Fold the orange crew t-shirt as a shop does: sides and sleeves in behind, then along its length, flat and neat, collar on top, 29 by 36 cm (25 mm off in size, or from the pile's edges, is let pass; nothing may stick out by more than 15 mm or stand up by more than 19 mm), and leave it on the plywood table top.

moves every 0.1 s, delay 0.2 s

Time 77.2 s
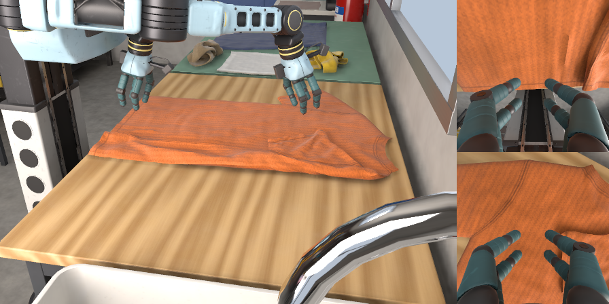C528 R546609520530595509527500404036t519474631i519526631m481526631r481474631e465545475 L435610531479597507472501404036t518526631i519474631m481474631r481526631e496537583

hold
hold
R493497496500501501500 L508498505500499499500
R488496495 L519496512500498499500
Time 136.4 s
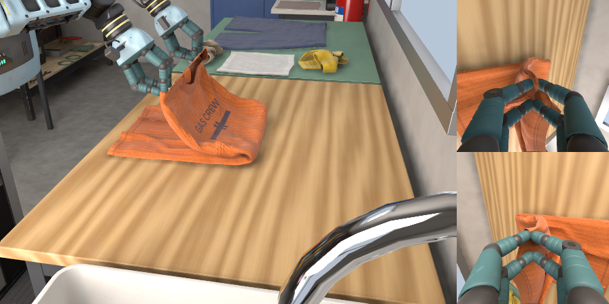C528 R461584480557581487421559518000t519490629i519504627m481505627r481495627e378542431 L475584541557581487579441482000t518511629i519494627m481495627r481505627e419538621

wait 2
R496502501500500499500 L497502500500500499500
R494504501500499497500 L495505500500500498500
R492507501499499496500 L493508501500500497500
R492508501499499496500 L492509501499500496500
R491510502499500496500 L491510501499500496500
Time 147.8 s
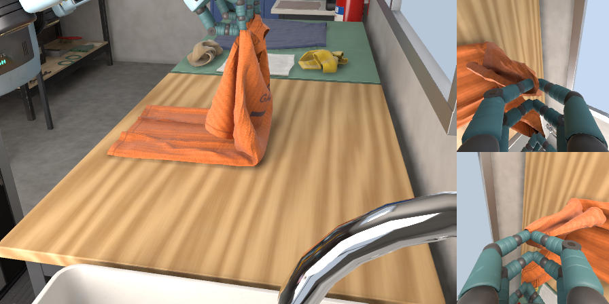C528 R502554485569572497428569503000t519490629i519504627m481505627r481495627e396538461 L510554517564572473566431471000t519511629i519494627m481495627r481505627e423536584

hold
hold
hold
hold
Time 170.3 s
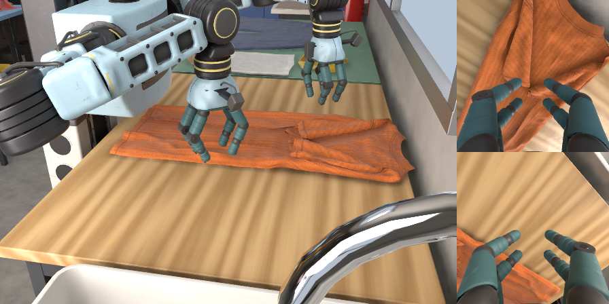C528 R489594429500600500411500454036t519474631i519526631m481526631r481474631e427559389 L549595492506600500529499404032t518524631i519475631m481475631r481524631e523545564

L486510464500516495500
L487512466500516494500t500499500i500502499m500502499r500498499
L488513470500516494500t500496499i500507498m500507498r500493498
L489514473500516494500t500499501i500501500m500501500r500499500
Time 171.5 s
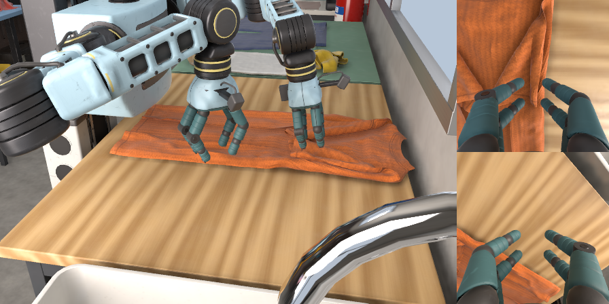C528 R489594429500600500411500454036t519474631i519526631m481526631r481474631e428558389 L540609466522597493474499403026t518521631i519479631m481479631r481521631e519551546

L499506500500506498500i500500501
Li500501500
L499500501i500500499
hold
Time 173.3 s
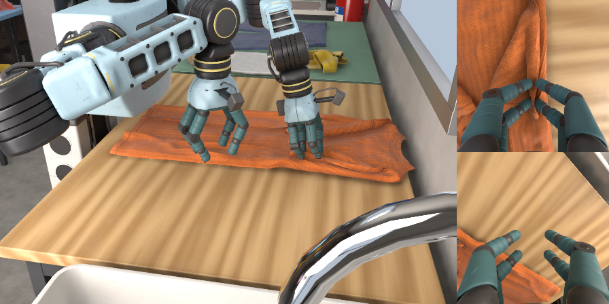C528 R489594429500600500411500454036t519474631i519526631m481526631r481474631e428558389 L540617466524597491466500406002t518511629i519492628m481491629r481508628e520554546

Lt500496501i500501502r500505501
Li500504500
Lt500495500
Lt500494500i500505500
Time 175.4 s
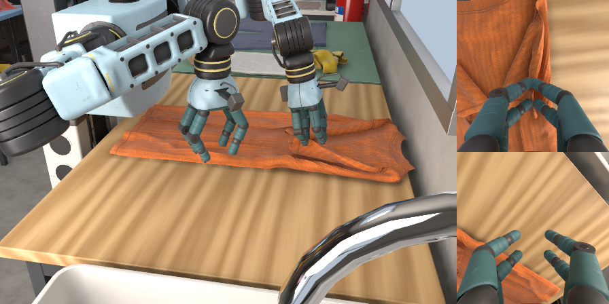C528 R489594429500600500411500454036t519474631i519526631m481526631r481474631e428558389 L542608469524597490461500408000t518503631i519494632m481492629r481508629e521550551

L509484514499511500500
L511486516499513501500
L513488519498514502500
L514491520498515503500m500532477
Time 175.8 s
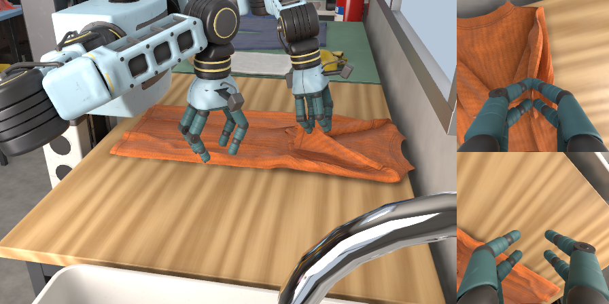C528 R489594429500600500411500454036t519474631i519526631m481526631r481474631e428558389 L545603473522597487450500413000t518503631i519494632m481492629r481508629e522548557

L516494522498516503500
L517497523498516503500
L518500523497516504500
L518504522497516505500
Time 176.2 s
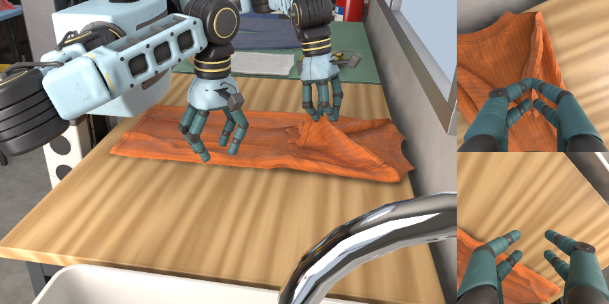C528 R489594429500600500411500454036t519474631i519526631m481526631r481474631e427559389 L551600479516597481435496424000t518503631i519494632m481492629r481508629e524550565

L518508521498516505500
L517510519498515506500
L516512518498514506500
L515513517498512506500
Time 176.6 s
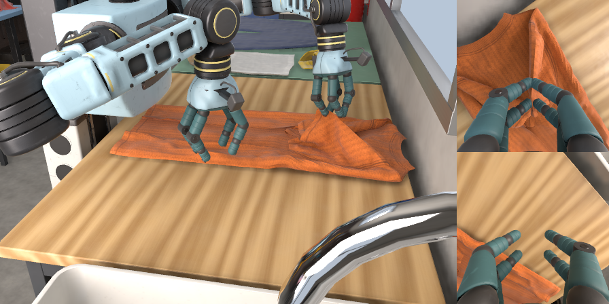C528 R489594429500600500411500454036t519474631i519526631m481526631r481474631e427559389 L557602486506597476422490438000t518503631i519494632m481492629r481508629e525554570

L513514515498511506500
L512515513498510506500
L510514512498509506500
L509514511499507505500
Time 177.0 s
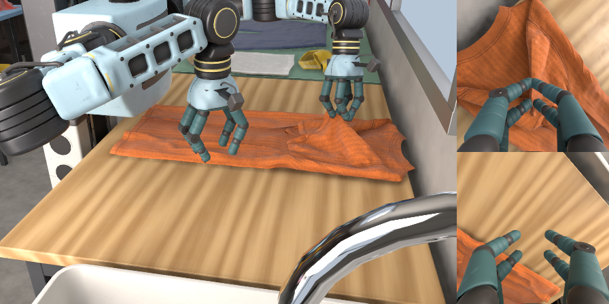C528 R489594429500600500411500454036t519474631i519526631m481526631r481474631e427559389 L562606491495596474415482451000t518503631i519494632m481493629r481508629e525559571

L508513510499506505500
L507511508500505504500
L504507505
L501503503500502501500
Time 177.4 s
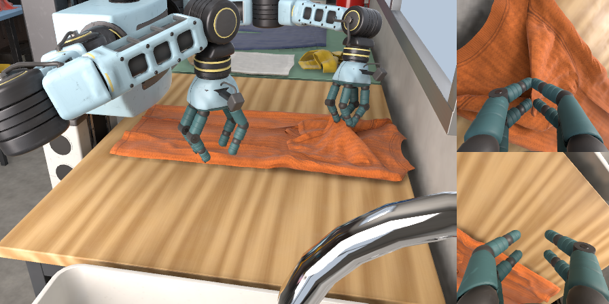C528 R489594429500600500411500454036t519474631i519526631m481526631r481474631e427559389 L566611494486595474412475459000t518503631i519494632m481493629r481508629e525562568

hold
hold
hold
hold
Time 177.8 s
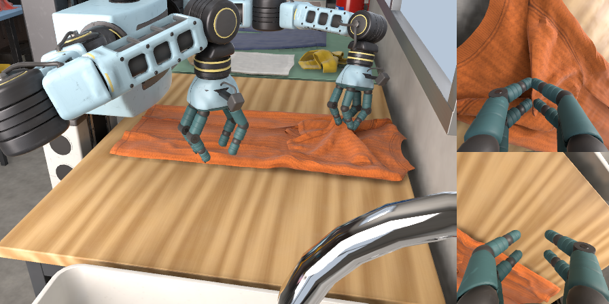C528 R489594429500600500411500454036t519474631i519526631m481526631r481474631e427559389 L567613495483595474412474461000t518503631i519494632m481493629r481508629e525563568

hold
L500503503
L502506504
L502508504501500498500
L501506503502500496500r500468477
L499504502502500494500t500482488i500530479m500524485r500475485
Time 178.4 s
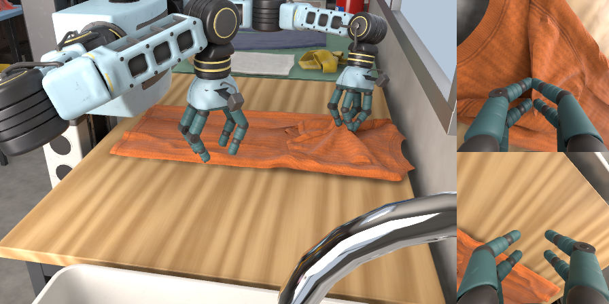C528 R489594429500600500411500454036t519474631i519526631m481526631r481474631e427559389 L567615496484595474412475461000t518503631i519494632m481493629r481508629e525563568

L498501501503500493500t500497496i500511492m500509496r500491496
L498499501503500491500t500514500i500491499m500491502r500508502
L499498501504500491500t500509500i500493499m500495502r500505502
L499498501505500490500t500516501i500484501m500484502r500516502
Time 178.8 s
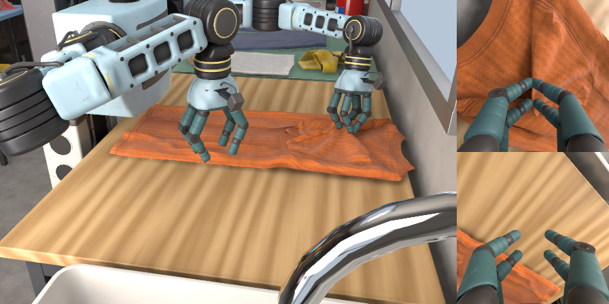C528 R489594429500600500411500454036t519474631i519526631m481526631r481474631e427559389 L567616496492597477410483460000t518506630i519493630m481492629r481508629e525562570

L500497502505500490500t500506501i500492501m500492501r500508501
L500497502505500489500t500509500i500490500m500490500r500510500
L501498502506500488500e499489501
L504498503506500487500r500503500
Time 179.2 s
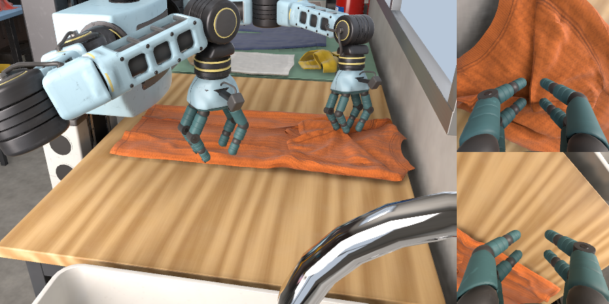C528 R489594429500600500411500454036t519474631i519526631m481526631r481474631e427559389 L568615496504598483409497460021t518519631i519481631m481480631r481520631e525560571

L507497505506500487500i500498500
L511497507505500490500
L513498509503500493500
L515498510502500496500
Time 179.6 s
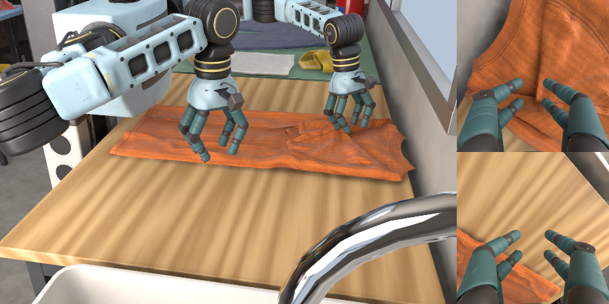C528 R489594429500600500411500454036t519474631i519526631m481526631r481474631e427559389 L571614498519598490409513460030t518523631i519477631m481477631r481523631e525556571

L515497511
L514495510
L511493508
L506490507499496500500
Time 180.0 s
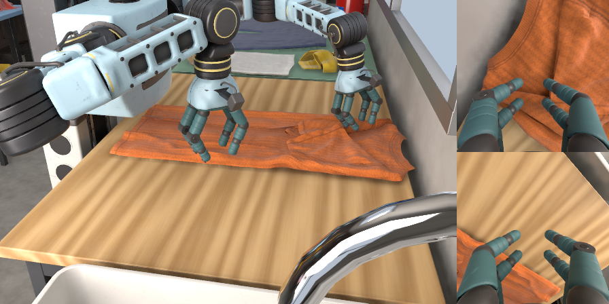C528 R489594429500600500411500454036t519474631i519526631m481526631r481474631e427559389 L576614501522597491410517460030t518523631i519477631m481477631r481523631e525556572

L501487506499492501500i500499500r500501500
L498484507499488501500
L496483508499485502500t500501500
L494482509498483502500
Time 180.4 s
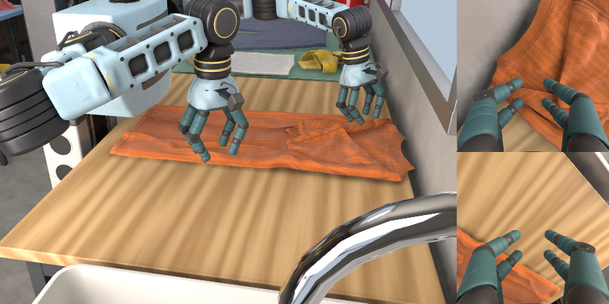C528 R489594429500600500411500454036t519474631i519526631m481526631r481474631e427559389 L578610503522597492413516453030t518523631i519477631m481477631r481523631e525555572

L492481511498482503500m500499500
L489482513498481503500
L487482515498480504500
L484484517498478504500
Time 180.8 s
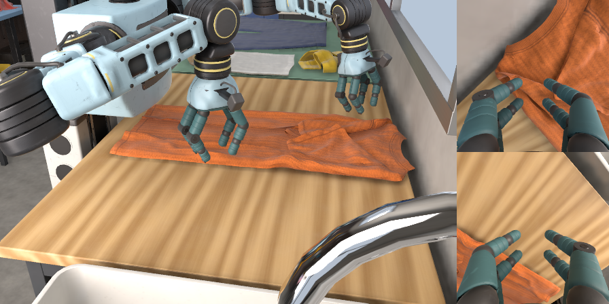C528 R489594429500600500411500454036t519474631i519526631m481526631r481474631e427559389 L576603506520598495425512435032t518524631i519476631m481476631r481524631e524551575

L482485517498478504500t500501500i500499500m500499500r500501500
L480487518498478504500
L478489519499478504500
L477492520498478504500i500499500r500501500
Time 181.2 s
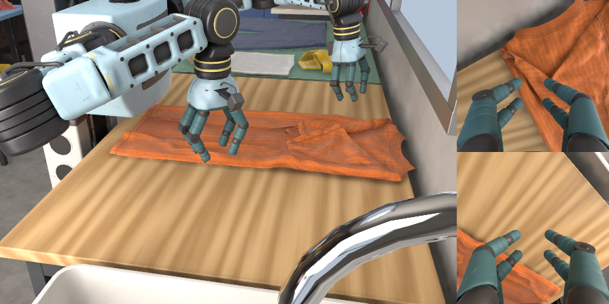C528 R489594429500600500411500454036t519474631i519526631m481526631r481474631e427559389 L571599511518598497441508419032t518524631i519476631m481475631r481524631e524549579

L476494520498478504500
L476496519498479504500
L476497517499480504500t500501500i500499500m500499500r500501500
L477499516499482503500
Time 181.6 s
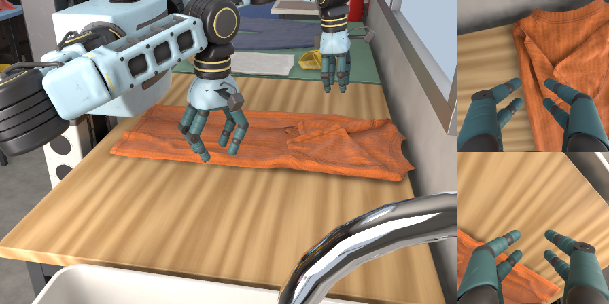C528 R489594429500600500411500454036t519474631i519526631m481526631r481474631e427559389 L562596518514599499467503406034t518525631i519475631m481475631r481525631e522547588

L479500514499484503500e494497516
L481501513499486503500e494497514
L483501510499488503500
L489501507499492502500
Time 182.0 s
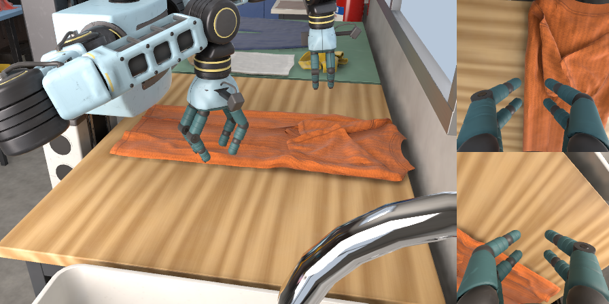C528 R489594430500600500411500454036t519474631i519526631m481526631r481474631e427559389 L555596524510599500487501401035t518526631i519474631m481474631r481526631e520546594

hold
hold
L499500501
hold
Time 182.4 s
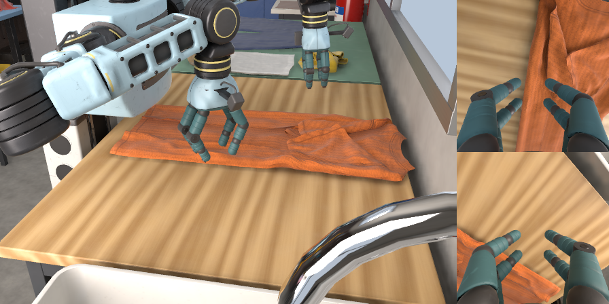C528 R489594429500600500411500454036t519474631i519526631m481526631r481474631e428559389 L552596525509600499494500400035t518526631i519474631m481474631r481526631e519547597

R500500502t500501500i500499500m500499500r500501500 L499500501500499500500i500501500m500501500r500499500
R505500505500502498500t500505499i500494499m500494499r500507499 L499500502498497499500t500496500i500507499m500506499r500493499
R511500508500503496500t500504500i500496500m500496500r500504500 L499501503497494498500i500504500m500504500r500496500
R515500511501505494500t500506499i500491498m500491498r500510498 L499502505495491496500t500493498i500510497m500510497r500490497
R518500513501506493500t500503500i500497500m500497500r500502500 L499502506494489496500t500496500i500502500m500503500r500498500
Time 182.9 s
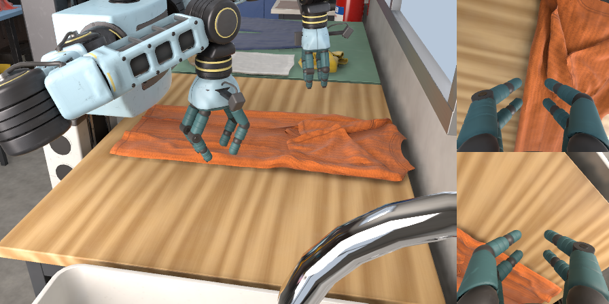C528 R491594431502600500410502456029t519477631i519523631m481523631r481478631e429558389 L552596526510600498498498400029t518523631i519478631m481477630r481522631e518547598

R520501514501506492500t500505499i500493498m500492498r500508498e512493501 L499503506493488496500t500495499i500508498m500507498r500492498
R522501516501507492500t500503501i500498501m500498501r500501501 L499503506492487495500t500498501i500501501m500501501r500499501
R524502517502507491500t500505499i500493499m500493499r500508498 L498504506492485495500t500497499i500505499m500505499r500494499
R524503518502508490500t500502500i500499501m500499501r500501501 L498505507492484495500t500491497i500514495m500514495r500486495
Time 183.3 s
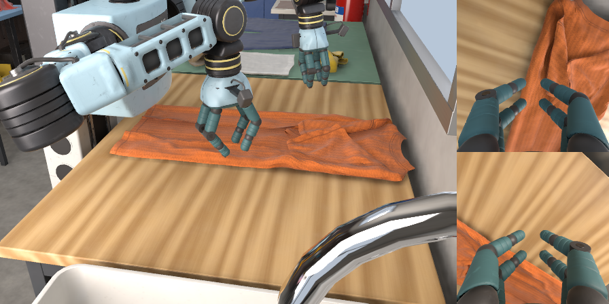C528 R498594435510599500408510463019t519482630i519517630m481516630r481484630e434556389 L552597527515599492512490401018t518518630i519484630m481483629r481516630e516548603

R525505519502508489500t500504499i500496499m500495499r500505499 L497505507491484495500t500499500i500501500m500500501r500499500
R525506519502509489500t500508497i500489496m500488496r500512496 L497506506491483494500t500494499i500509497m500508498r500491497
R525507520502509489500t500501500i500498500m500498500r500502500 L496507506490483494500t500501503i500496504m500496504r500505504
R525507520501509489500t500506498i500489496m500489496r500511496 L496507506490482494500t500499500i500503500m500503500r500497500
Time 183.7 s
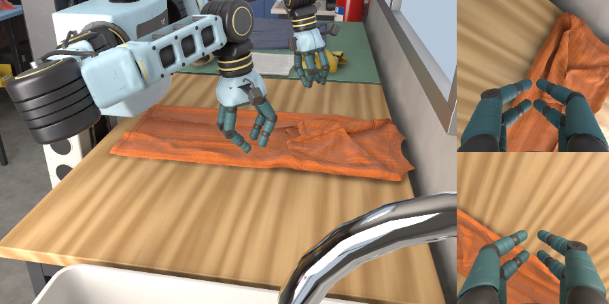C528 R508596441522598501406521472009t519487630i519512629m481512629r481489629e440555390 L552599529524596485530479407007t518514629i519490628m481489629r481510628e513550609

R524509520501509488500t500497502i500503502m500503502r500497502 L496508505490482494500t500491496i500514494m500515494r500486494
R523509520502510488500t500505498i500492497m500492497r500508497 L496508505490482493500t500497501i500501502m500502502r500498502
R522510519502510488500t500500502i500503503m500501503r500499503 L496509505490482493500t500499502i500499503
R520511518502510488500i500501503 L495509505490481493500t500501503i500497504m500500503r500501503
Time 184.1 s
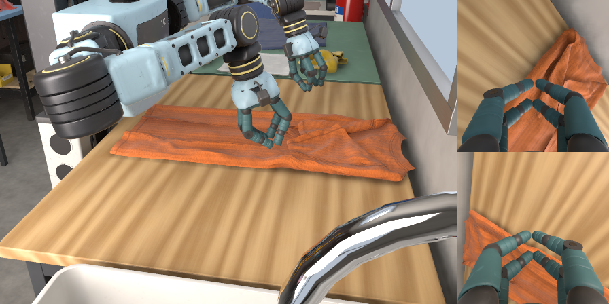C528 R517599448535594498407534483002t519489629i519508628m481508629r481493629e448554392 L551602531535592480547465419000t518509628i519496627m481493629r481506628e510553615

R519512517502509488500t500500502i500502503m500500502r500500502 L495509504490481494500t500497501i500502502m500503501r500497501
R517512516502509488500t500503501i500499502m500497501r500503501 L496509503490482494500t500495500m500504500
R515512514502509488500t500504500i500496500m500496500 L496510502490482494500i500502499m500503499r500498499
R513512512502509489500t500504500i500496500r500503500 L496510502490483494500t500491496i500513493m500515493r500486493e497506504
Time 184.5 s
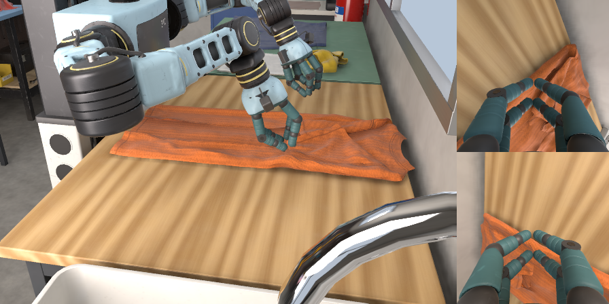C528 R525603453547588496412546495001t519491631i519508631m481508631r481493631e455555394 L550605532546586478560452437000t518508632i519494632m481493632r481507632e507556618

R510512511502509489500t500504498i500493497m500492496r500508496 L496509502490483494500t500489495i500518491m500519491r500482491e498505503
R508513509501508490500t500512494i500481490m500480489r500520489 L496509502491484494500t500496498i500508497m500508497r500492497e500504500
R506512508501508490500t500507497i500489495m500487494r500513494e512504506 L497509502492485494500t500497499i500506498r500493498e502505500
R505512506501507491500t500503499i500495498m500494498r500506498 L497508501492485495500t500498499i500505498m500506498r500494498e504507496
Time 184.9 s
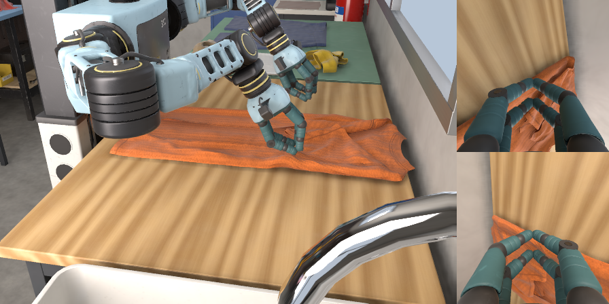C528 R530607457557582491418558505000t519494630i519505631m481506631r481494631e460558396 L550609533556580479568441457000t518506631i519495631m481495631r481506631e506558620

R504510504501507491500t500502499i500497498m500495498r500505498 L497508500493486495500m500506497r500494497
R502510503501506492500t500502499 L498507500493488496500m500506497
R500509502501506493500 L498507500494489496500m500506497
R500507502501505494500t500502499m500495497 L498505500495491497500
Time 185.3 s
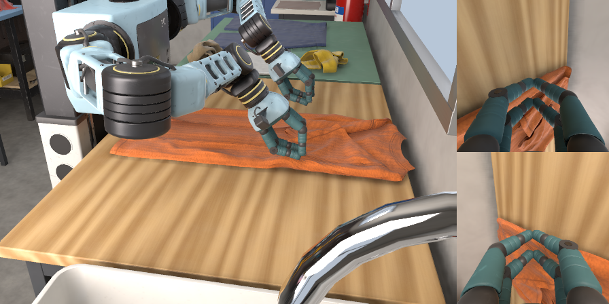C528 R532611458564576487425565511000t519493631i519506631m481506631r481494632e463558397 L549611533563575482570434472000t518507631i519494631m481494632r481506632e507560619

R499504501501503496500r500505497 L498503500496494498500t500498498m500505497
L499501500r500495497
R499500500
R499500500t500502499m500495498 Li500504498
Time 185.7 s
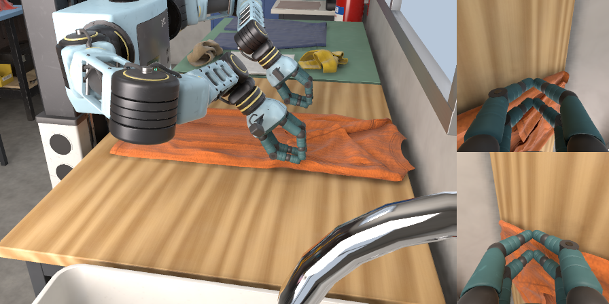C528 R532613459568572484430570516000t519493631i519506630m481506631r481494631e465561398 L549613533567572484570431484000t518507631i519495631m481494631r481506631e508562618

Lr500495498
Rm500496498 Li500504498m500505498
Rr500504498
Lr500495498
R499500499 Lm500504498
Lt500498499r500496498
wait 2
R502500500499500496500t500501499 L503501499500500496500i500503498
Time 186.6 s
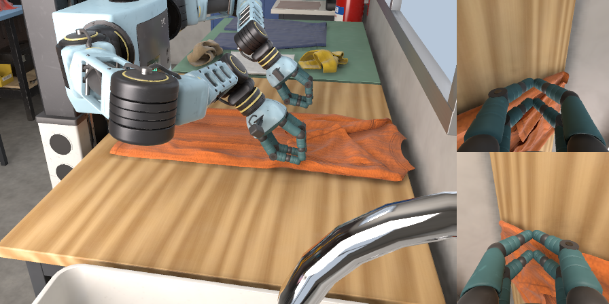C528 R532613459568572484430570516000t519493630i519506630m481506631r481494631e465561398 L549613533567572484570431484000t518508630i519495631m481494631r481506631e508562618

R504502499498500492500i500497498 L506502499499500492500
R504504499498500490500r500504498 L508505499498499489500
R502506499498500490500 L506506499498500489500
R500508498499500492500i500497499m500497498 L503508499m500504498
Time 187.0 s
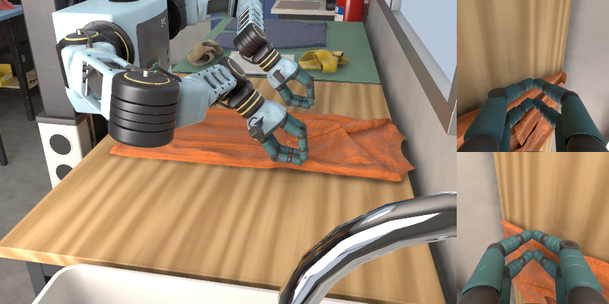C528 R534614458573567483435574515000t519493630i519506630m481506631r481494631e465563398 L551614533573567483565426485000t518508630i519495630m481494631r481507631e509563617

R499509496 L500509499499500496500
R498510495 L499510499
R498510494 L499510499
R498509494t500511495i500483491m500483491r500517491 L499508499
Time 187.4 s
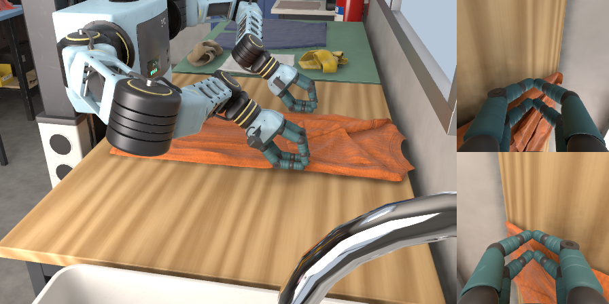C528 R534617457577561483440579514000t519493630i519506630m481507630r481494630e464565398 L552617533577562482560421486000t518508630i519495630m481494631r481506631e509566617

R498507495t500520488i500471480m500470479r500530479 L499507500t500489494i500517490m500518490r500482490
R498504497t500524484i500465473m500464472r500535472 Lt500479488i500530479m500531478r500470478
Rt500523485m500465473r500535472 Lt500475484i500535472m500536471r500464471
Rt500523486r500535473 Lt500476485r500464472
